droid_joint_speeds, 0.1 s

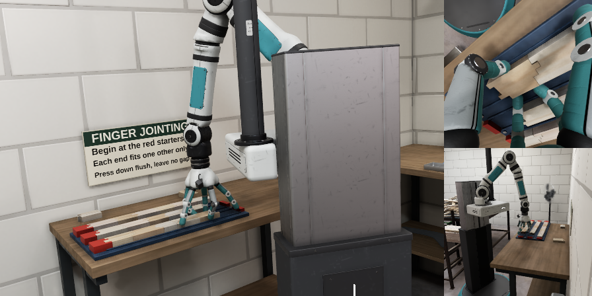R joints -50 35 132 0 13 25, 292 276 33, -1 -1 -100, 90 43 -1, 48, tips 0 -32 147, 99 -32 139, 19 26 147, -19 25 147, -100 -32 139. Torso joints 785. Base. Camera -995 413 439, 98 -16 -15, -17 -98 -7

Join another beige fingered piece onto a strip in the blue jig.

[0.00, -0.02, 0.00, 0.00, 0.01, 0.00, 0.69, 0.000, -0.027, 0.005, 0.000, 0.000, 0.000, 0.000, 0.016, 0.000, -0.006, 0.021, 0.005, 0.000, 0.000, 0.000, 0.000, 0.000, 0.000, 0.00]
